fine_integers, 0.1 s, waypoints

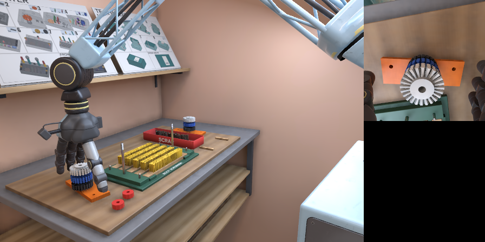R 747 235 58, 1 -1 -100, 100 -5 1, 152, tips 0 -95 175, 30 93 176, 0 92 177, -30 92 177. Camera 67 575 376, 66 -72 -24, -74 -67 -2
74732,23502,5820,22679,21630,0,15230,0,-9476,17481,3034,9306,17647,0,9173,17716,-3034,9211,17704

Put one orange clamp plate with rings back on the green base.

74737,23467,3820,22620,21690,42,15230,0,-9376,17581,3034,9174,17742,0,9273,17716,-3034,9311,17704
